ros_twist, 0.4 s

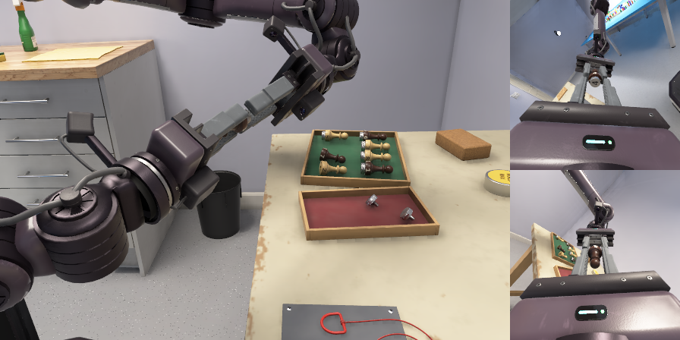R 445 284 193, -17 97 17, 62 -3 78, 26. L 442 318 197, 13 -98 -14, -70 1 -72, 31. Camera 803 -10 350, -67 61 -43, 69 72 -5

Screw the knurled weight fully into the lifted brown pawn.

right_twist: {linear: {x: 0.000, y: 0.001, z: -0.001}, angular: {x: 0.02, y: -0.18, z: -0.02}}
right_gripper: {position: 0.000}
left_twist: {linear: {x: 0.000, y: 0.000, z: -0.001}, angular: {x: -0.03, y: 0.17, z: 0.03}}
left_gripper: {position: 0.013}
